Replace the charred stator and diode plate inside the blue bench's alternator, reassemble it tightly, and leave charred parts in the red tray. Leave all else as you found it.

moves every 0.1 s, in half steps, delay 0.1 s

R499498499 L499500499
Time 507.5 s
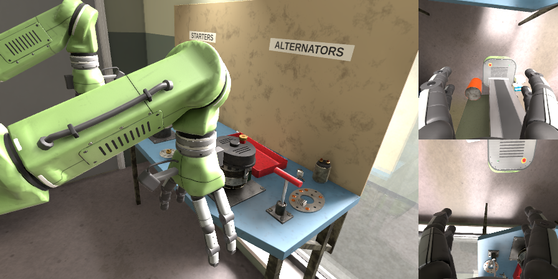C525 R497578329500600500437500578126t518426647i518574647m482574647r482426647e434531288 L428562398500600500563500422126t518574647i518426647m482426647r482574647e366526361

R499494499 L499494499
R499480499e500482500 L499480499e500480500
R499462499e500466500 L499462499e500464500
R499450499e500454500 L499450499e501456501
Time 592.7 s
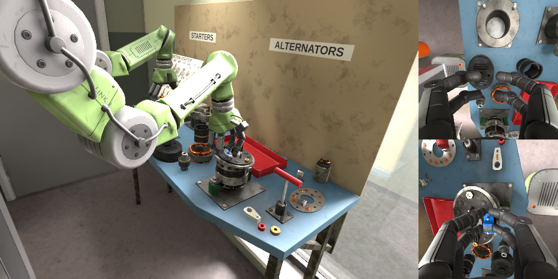C525 R519585408517598512420521443004t519489645i518509645m482515647r482484647e465540339 L460575490500600500582500557022t518519631i518481630m482482630r482518630e415528428

Rt500511495i500486493m500479490r500521490
Rt500509496m500480491r500521491
Rt500504498i500494498m500484493r500516494
Rt500496501i500505502m500494498r500506498
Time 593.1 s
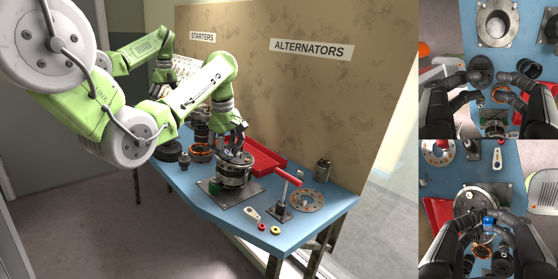C525 R519585408517598512420521443000t519493644i518505642m482514646r482485646e465540339 L460575490500600500582500557022t518519631i518481630m482482630r482518630e415528428

Rt500495502i500506503m500495499r500505499
Ri500505502
Rt500501500i500499500m500492497r500509497
Rt500507497i500491496m500484493r500516494
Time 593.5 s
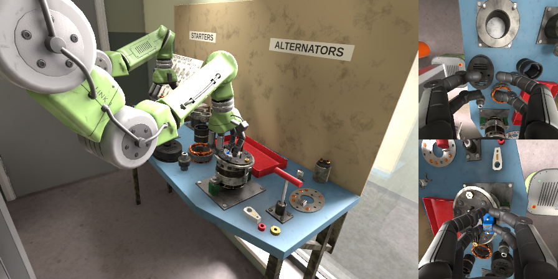C525 R519585408517598512420521443005t519489645i518509645m482514647r482484647e465540339 L460575490500600500582500557022t518519631i518481630m482482630r482518630e415528428

Rt500511495i500486493m500479490r500521491
Ri500488494m500480491
Rt500504498i500494497m500484493r500516493
Rt500496501i500504502m500494498r500506498
Rt500495502i500506503m500495499r500505499
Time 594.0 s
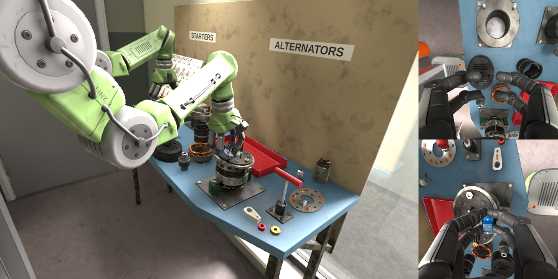C525 R519585408517598512420521443000t519493643i518505643m482514646r482485646e465540339 L460575490500600500582500557022t518519631i518481630m482482630r482518630e415528428

Ri500505502
Rt500501500i500500499m500492497r500509497
Rt500507497i500491495m500484493r500517493
Rt500511495i500486493m500480490r500521490
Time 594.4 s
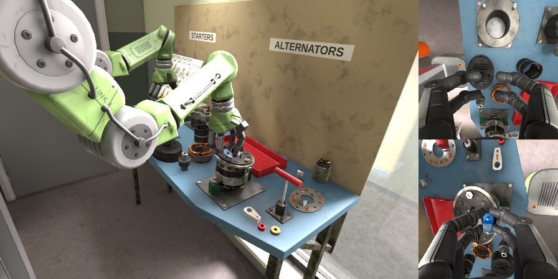C525 R519585408517598512420521443005t519489645i518509645m482514647r482484647e465540339 L460575490500600500582500557022t518519631i518481630m482482630r482518630e415528428

Ri500488495m500480491r500521491
Rt500504498i500494498m500484493r500516493
Rt500496501i500505502m500494498r500506498
Rt500495502i500506503m500495499r500505499
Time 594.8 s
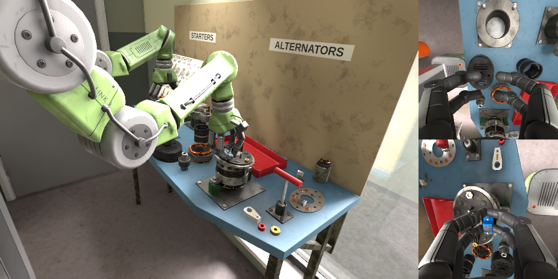C525 R519585408517598512420520443000t519493644i518505643m482514646r482485646e465540339 L460575490500600500582500557022t518519631i518481630m482482630r482518630e415528428

hold
Rt500501500i500500501m500492497r500509497
Rt500507497i500490495m500484493r500517493
Rt500511496i500485493m500480491r500521491
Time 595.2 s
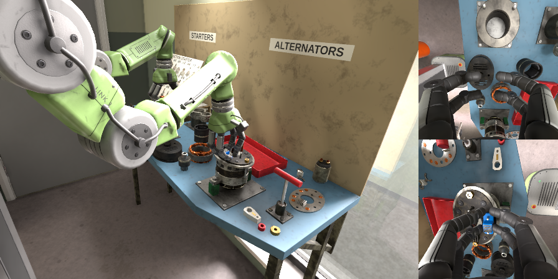C525 R519585408517598512420521443004t519490645i518509645m482514646r482484647e465540339 L460575490500600500582500557022t518519631i518481630m482482630r482518630e415528428

hold
Rt500504498i500494497m500484493r500516493
Rt500496501i500504502m500494498r500506498
R500490497t500495501i500506502m500495498r500505498
R500480497i500505502
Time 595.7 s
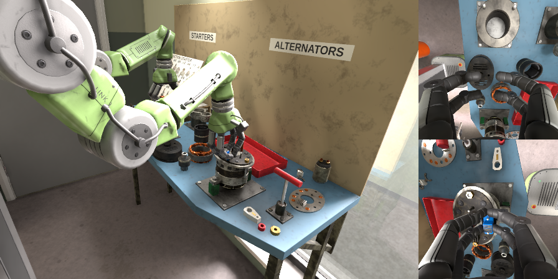C525 R519585408517598512420521443000t519492644i518505643m482514646r482485646e465540339 L460575490500600500582500557022t518519631i518481630m482482630r482518630e415528428

R498476499t500501500i500500499m500492497r500509497
R498476499t500507498i500491496m500484494r500516494
R498484499t500511496i500486493m500479491r500521491
Rt500508496
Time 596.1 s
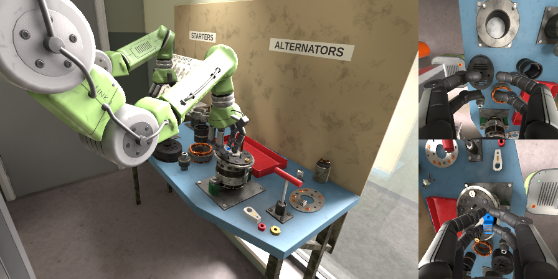C525 R518581408517598512420521444000t519491644i518507643m482514646r482485646e465539339 L460575490500600500582500557022t518519631i518481630m482482630r482518630e415528428

Rt500504498i500494497m500484493r500516493
Rt500496501i500504502m500494498r500506498
Rt500495502i500506503m500495499r500505499
Ri500505502
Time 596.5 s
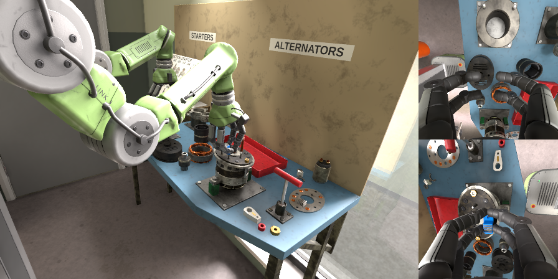C525 R519580408517598512420521443000t519491644i518506643m482514646r482485646e465539340 L460575490500600500582500557022t518519631i518481630m482482630r482518630e415528428

Rt500502499i500497499m500488496r500511496
Rt500509496i500488494m500481491r500519492
Rt500510495i500486493m500479490r500521491
Rt500508497i500489495r500520491
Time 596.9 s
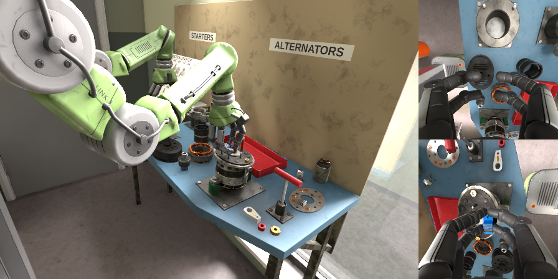C525 R519580408517598512420521443000t519493644i518505643m482514647r482485646e465539340 L460575490500600500582500557022t518519631i518481630m482482630r482518630e415528428

R497496497500502500500t500501499i500498499m500488495r500512495
R489484501500504500500t500496502i500506503m500495499r500505499
R474478509500510503500m500495498r500505498
R445490522499524507500i500504502m500494498r500506498
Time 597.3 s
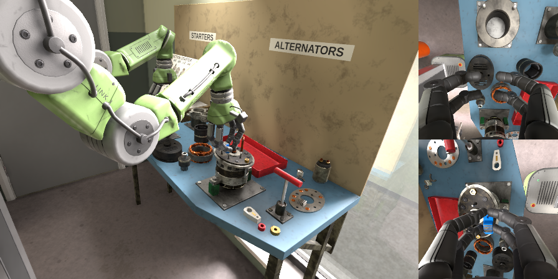C525 R517578409517598511419521445000t519491644i518507644m482514647r482485647e465539340 L460575490500600500582500557022t518519631i518481630m482482630r482518630e415528428

R418510533498534512500t500504498i500494497m500486494r500514494
R405530538498540512500t500510495i500485493m500479490r500521491
R404544539497540510500i500486493
R405554538497540510500t500506498i500491496m500481492r500519492
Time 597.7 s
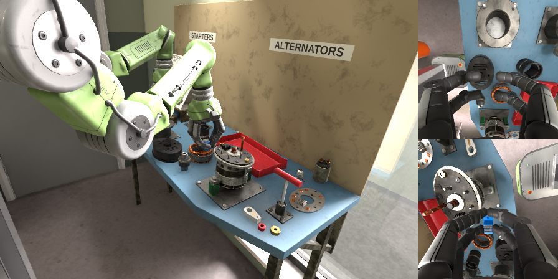C525 R501582416513599506407514467000t519493643i518505643m482514646r482485646e463539343 L460575490500600500582500557022t518519631i518481630m482482630r482518630e415528428

R415562533497536510500t500499501i500502501m500491497r500509497
R435580524498528509500t500496502i500506503m500495499r500504499
R456596515499520504500t500496501i500506502m500495498
R479602506500510503500t500498501i500503501m500493498r500506498
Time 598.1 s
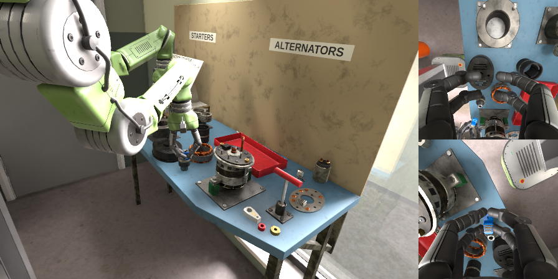C525 R485597422508600500401508489001t519491645i518508644m482515647r482485647e460540347 L459575490500600500582500557022t518519631i518481630m482482630r482518630e415528428

R494596500t500505498i500493497m500486494r500514495
R500574497t500510496i500485493m500479491r500521491
R501550496t500510495m500479490
R503534497t500506497i500491495m500480491r500519491
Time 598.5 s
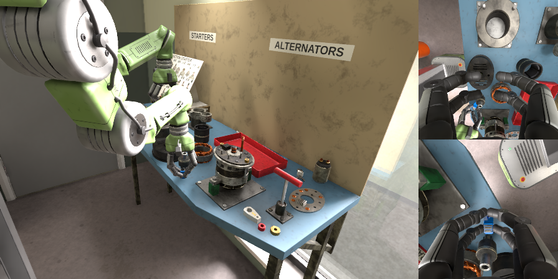C525 R483615423507600500401507492000t519493644i518505643m482514647r482486646e460541349 L460575490500600500582500557022t518519631i518481630m482482630r482518630e415528428

R501522498t500499500i500502500m500491496r500509496
R500510497t500495501i500506502m500495498r500504498
hold
Rt500498501i500503501m500494498r500506498
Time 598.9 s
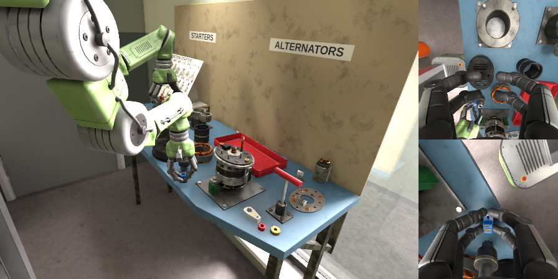C525 R483619423507600501401507492002t519490644i518508644m482514646r482484646e460541349 L459575490500600500582500557022t518519631i518481630m482482630r482518630e415528428

Rt500505498i500493497m500487495r500514495
Rt500511496i500485493m500480491r500521491
hold
Ri500490495
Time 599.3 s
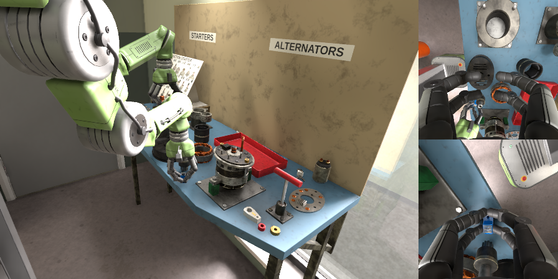C525 R483619423507600501401507492000t519493644i518505643m482513646r482485646e460542349 L460575490500600500582500557022t518519631i518481630m482482630r482518630e415528428

Rt500499501i500501501m500490497r500510497
Rt500495502i500506503m500496499r500505499
Ri500506502
Rt500498500i500503501m500494498r500506498
Rt500505498i500493497m500487495r500514495
Rt500511495i500485493m500480491r500521491
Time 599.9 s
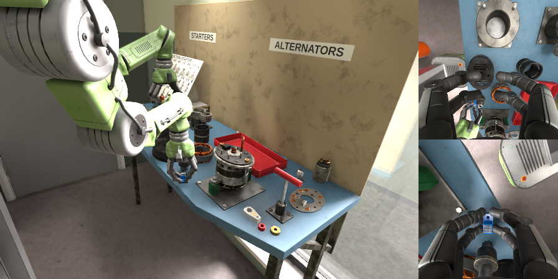C525 R483619423507600501401507492005t519489645i518510645m482514646r482484647e460542349 L459575490500600500582500557022t518519631i518481630m482482630r482518630e415528428

hold
R500500497t500504498i500493496m500483493r500517493
R500498497t500496500i500503500m500493497r500508496
Rt500487502i500514503m500504500r500498499
Rt500486503i500517504m500507501r500495500
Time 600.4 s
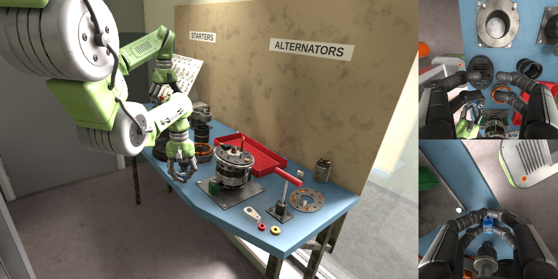C525 R483619423507600501401507492000t519492644i518505643m482514646r482485646e460542349 L460575490500600500582500557022t518519631i518481630m482482630r482518630e415528428

Rm500507501r500494501
Ri500507502
Rt500499500m500502500r500498500
hold
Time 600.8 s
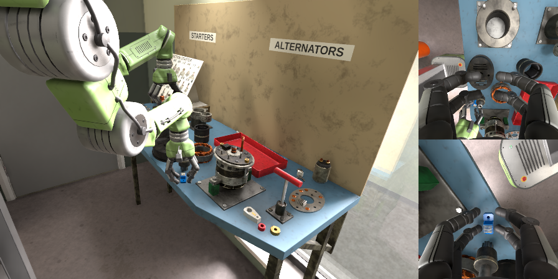C525 R483619423507600501401507491027t519479647i518521647m482521647r482479647e460542349 L460575490500600500582500557022t518519631i518481630m482482630r482518630e415528428

R500488497t500501500i500499500
R501472498
R508448494502508501500
R520426488502520501500
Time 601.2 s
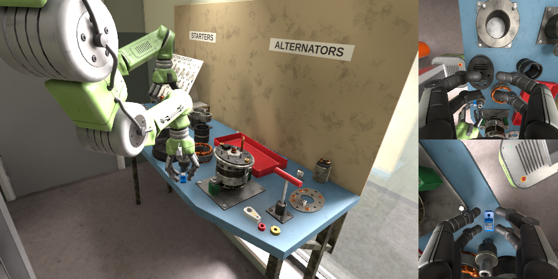C525 R483615423507600501401507492026t519479647i518521647m482521647r482479646e460542348 L460575490500600500582500557022t518519631i518481630m482482630r482518630e415528428

R531408482502534501500
R541398479502542501500
R550398474502552501500
R560402469503562503500
